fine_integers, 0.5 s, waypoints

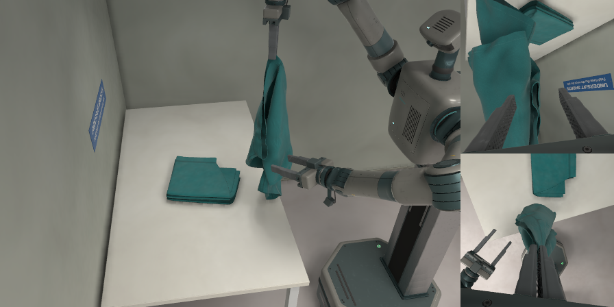R 618 -81 1479, -1 0 -100, -42 -91 1, 3. L 599 82 1152, 52 -80 -29, 84 55 -1, 72. Base. Camera 926 1119 2007, -11 -79 -60, -99 14 -1
61753,-8074,147864,30633,-6773,-79,312,59934,8239,115180,9132,16974,-6822,7193,0,0,0

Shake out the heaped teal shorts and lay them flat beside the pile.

61789,-8039,147921,30628,-6782,-105,330,62006,5356,114362,9901,16073,-7776,4943,1,1,1
